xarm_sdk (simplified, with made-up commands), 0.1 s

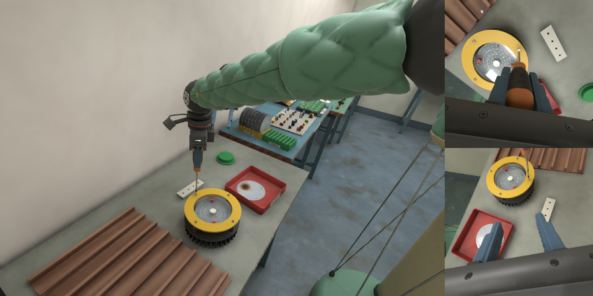R 834 -241 265, 7 71 -70, 99 -10 0, 50. L 896 -36 233, 0 0 -100, 8 -100 0, 27. Base. Camera 841 551 658, -2 -85 -53, -100 -3 9
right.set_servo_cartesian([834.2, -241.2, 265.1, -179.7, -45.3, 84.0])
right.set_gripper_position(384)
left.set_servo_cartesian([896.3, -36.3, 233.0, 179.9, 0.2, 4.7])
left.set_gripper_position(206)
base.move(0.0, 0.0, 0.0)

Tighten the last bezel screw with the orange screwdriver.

right.set_servo_cartesian([834.0, -241.7, 264.5, -179.7, -45.3, 84.0])
left.set_servo_cartesian([896.9, -36.6, 231.8, 180.0, 0.2, 30.7])
left.set_gripper_position(4)
